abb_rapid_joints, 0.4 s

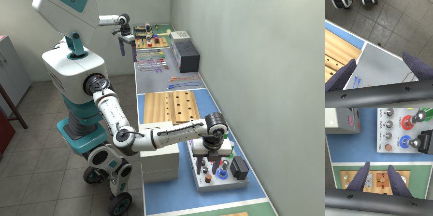R joints 104 110 -83 70 78 -107 93, 168 -746 215, 1 0 -100, 71 -70 1, 50. L joints 113 36 -98 92 -71 95 -125, 480 177 283, 0 0 -100, 0 100 0, 128. Torso joints 363. Base. Camera -259 -953 916, 52 56 -64, 72 -69 -1
T_ROB_R: MoveAbsJ [104.1,110.1,-83.0,70.4,78.5,-106.7,92.9], vmax, fine, tool0;
T_ROB_R: g_MoveTo 50.0;
T_ROB_L: MoveAbsJ [113.3,36.4,-98.4,91.5,-71.2,95.1,-125.4], vmax, fine, tool0;
T_ROB_L: g_MoveTo 128.0;
Set_torso [363.4];
Set_base [0.0,0.0,0.0];

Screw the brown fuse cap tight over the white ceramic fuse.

T_ROB_R: MoveAbsJ [96.5,113.0,-79.5,70.6,81.9,-104.2,90.9], vmax, fine, tool0;
T_ROB_R: g_MoveTo 70.2;
